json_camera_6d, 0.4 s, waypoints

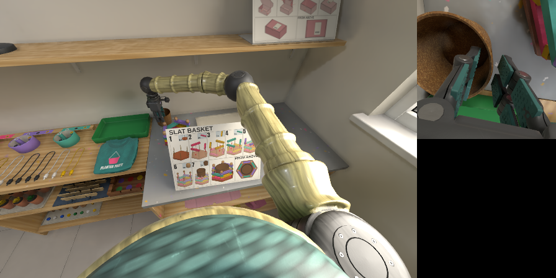R -316 -141 920, 0 62 79, 3 79 -62, 28. Base. Head -20 47. Camera 656, 0 -68 -73
{"arm": {"position": [-0.316, -0.141, 0.920], "rotation": [1.000, -0.024, 0.013, 0.027, 0.786, -0.617], "gripper": 0.028}, "base": [0.000, 0.000, 0.000], "head": [-0.350, 0.820]}

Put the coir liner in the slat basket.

{"arm": {"position": [-0.316, -0.141, 0.920], "rotation": [1.000, -0.023, 0.014, 0.027, 0.786, -0.617], "gripper": 0.009}, "base": [0.000, 0.000, 0.001], "head": [-0.349, 0.820]}
